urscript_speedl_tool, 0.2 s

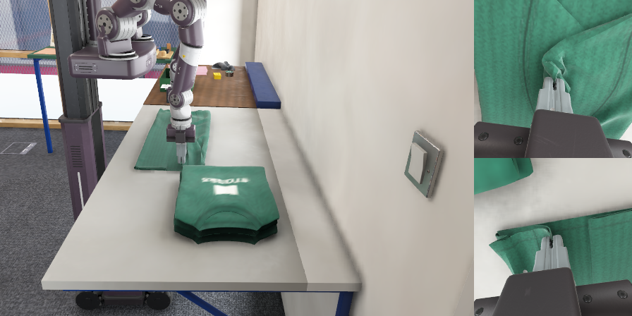R -167 595 1282, 0 100 0, -100 0 -4, 3. L -244 595 1780, 1 100 0, 100 -1 4, 3. Base. Camera 632, 2 41 91, 100 -5 0

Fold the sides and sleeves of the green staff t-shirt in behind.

speedl(in_tool([0.000, -0.017, -0.035, 0.00, 0.00, 0.00]), a=5) # right
rq_move(240) # right
speedl(in_tool([0.000, 0.000, 0.000, 0.00, 0.00, 0.00]), a=5) # left
rq_move(244) # left
set_base([0.000, 0.000, 0.00])
